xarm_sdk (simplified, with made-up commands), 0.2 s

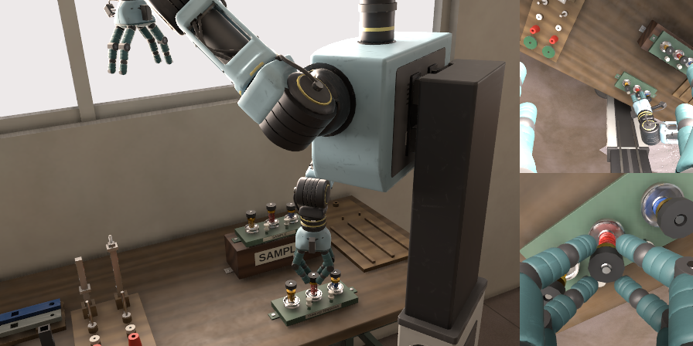R 213 -36 87, 1 0 -100, -89 -46 -1, 13, tips 19 -15 131, 19 15 131, -19 14 131, -19 -15 131. L 559 116 606, 0 0 -100, 0 -100 0, 112, tips 19 66 131, 19 -66 131, -19 -66 131, -19 66 131. Base. Camera -323 847 777, 57 -73 -37, -80 -59 -5
right.set_servo_cartesian([212.6, -36.3, 86.7, -179.5, 0.0, -62.9])
right.set_gripper_position(100)
right.move_thumb(18.5, -14.6, 130.9)
right.move_index(18.6, 14.7, 130.9)
right.move_middle(-18.6, 14.3, 130.8)
right.move_ring(-18.6, -14.7, 130.9)
left.set_servo_cartesian([559.1, 115.8, 606.2, -179.9, 0.1, 0.0])
left.set_gripper_position(850)
left.move_thumb(18.6, 66.1, 131.0)
left.move_index(18.6, -66.1, 131.0)
left.move_middle(-18.6, -66.1, 131.0)
left.move_ring(-18.6, 66.1, 131.0)
base.move(0.0, 0.0, 0.0)

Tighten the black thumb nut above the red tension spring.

right.set_servo_cartesian([212.2, -37.0, 86.1, -180.0, -0.2, -24.9])
right.set_gripper_position(102)
right.move_thumb(18.4, -14.8, 130.9)
right.move_index(18.6, 15.4, 130.8)
right.move_middle(-18.6, 14.6, 130.8)
right.move_ring(-18.6, -14.8, 130.7)
left.set_servo_cartesian([559.1, 115.8, 606.1, -179.9, 0.1, 0.0])
base.move(0.1, 0.0, 0.0)
